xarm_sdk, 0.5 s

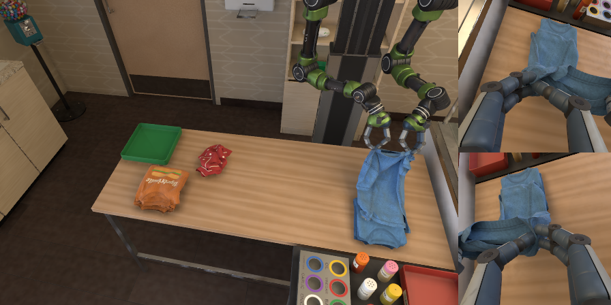R 449 80 217, 64 1 -77, -11 -99 -11, 0, tips 0 -7 141, 12 8 144, -12 10 144. L 451 216 217, 64 -2 -77, 10 -99 11, 0, tips 0 5 140, 12 -6 144, -12 -6 144. Base. Camera 1454 -289 1190, -66 -18 -73, -20 98 -6
right.set_servo_cartesian([448.9, 79.7, 216.6, -172.0, -39.3, -11.5])
right.set_gripper_position(0)
right.move_thumb(0.0, -6.9, 140.9)
right.move_index(11.5, 8.1, 143.7)
right.move_middle(-11.5, 9.8, 143.9)
left.set_servo_cartesian([451.4, 215.6, 217.0, 172.2, -39.2, 10.6])
left.set_gripper_position(0)
left.move_thumb(0.0, 4.7, 140.5)
left.move_index(11.5, -6.1, 143.9)
left.move_middle(-11.5, -5.9, 144.3)
base.move(0.0, 0.0, 0.0)

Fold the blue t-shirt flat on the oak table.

right.set_servo_cartesian([449.0, 79.4, 270.8, -172.1, -39.2, -11.5])
right.move_thumb(0.0, 13.1, 129.5)
right.move_index(11.5, -9.9, 134.7)
right.move_middle(-11.5, -7.5, 135.5)
left.set_servo_cartesian([451.5, 215.4, 271.1, 172.2, -39.2, 10.6])
left.move_thumb(0.0, -14.8, 128.6)
left.move_index(11.5, 11.2, 134.7)
left.move_middle(-11.5, 11.7, 134.4)
